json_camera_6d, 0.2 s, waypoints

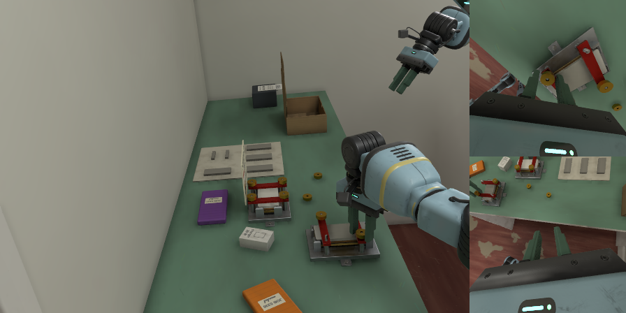R 486 -206 1327, -53 83 18, -30 -39 87, 26. L 289 172 1010, 10 90 43, -60 -29 75, 32. Base. Camera 1506, -11 -90 -43
{"right": {"position": [0.486, -0.206, 1.327], "rotation": [-0.791, -0.411, -0.453, -0.299, -0.386, 0.873], "gripper": 0.026}, "left": {"position": [0.289, 0.172, 1.010], "rotation": [-0.796, 0.336, -0.503, -0.596, -0.293, 0.748], "gripper": 0.032}, "base": [0.000, 0.000, 0.000]}

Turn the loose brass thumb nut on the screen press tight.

{"right": {"position": [0.486, -0.206, 1.327], "rotation": [-0.791, -0.411, -0.453, -0.299, -0.387, 0.872], "gripper": 0.026}, "left": {"position": [0.289, 0.172, 1.011], "rotation": [-0.409, 0.433, -0.803, -0.907, -0.094, 0.411], "gripper": 0.032}, "base": [0.000, 0.000, 0.000]}
